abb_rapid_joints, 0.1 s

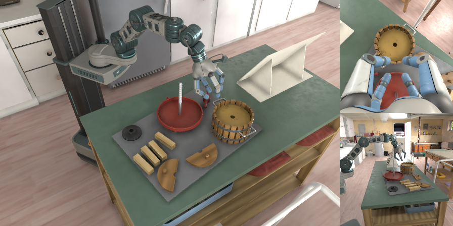R joints -9 32 37 55 -17 61 122, 787 -142 1074, 45 -3 -89, -56 -79 -25, 49, tips 0 -34 158, 34 0 158, 0 34 158, -34 0 158. Torso joints 582. Base. Camera 1019 -1002 1832, -32 62 -71, 89 45 -1
MoveAbsJ [-9.2,31.5,37.3,54.6,-16.8,61.1,122.4], vmax, fine, tool0;
g_MoveTo 48.6;
Set_thumb [0.0,-33.5,157.8];
Set_index [34.1,0.0,158.0];
Set_middle [0.0,34.1,158.0];
Set_ring [-34.1,0.0,158.0];
Set_torso [581.8];
Set_base [0.0,0.0,0.0];

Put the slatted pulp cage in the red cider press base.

MoveAbsJ [-1.2,24.9,43.5,49.7,-28.4,60.4,130.2], vmax, fine, tool0;
g_MoveTo 41.9;
Set_thumb [0.0,-30.5,157.3];
Set_index [30.9,0.0,157.0];
Set_middle [0.0,30.9,157.0];
Set_ring [-30.9,0.0,157.0];
